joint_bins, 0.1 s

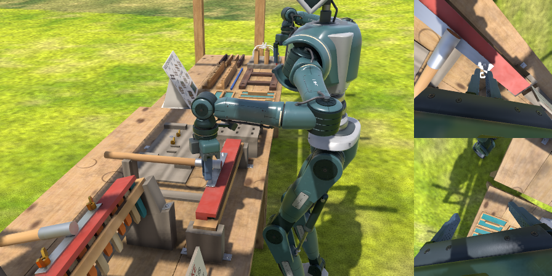R joints 110 98 -91 134 -79 106 -103, 266 -381 266, -1 0 -100, 64 77 -1, 110. L joints 109 121 -106 108 -99 93 -149, 203 588 156, 0 0 -100, -68 73 0, 14. Torso joints 445. Base. Camera -236 1397 703, 43 -80 -43, -89 -46 -3

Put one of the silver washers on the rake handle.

128 128 128 128 128 128 128 255 128 128 128 128 128 128 128 22 128 128 128 128
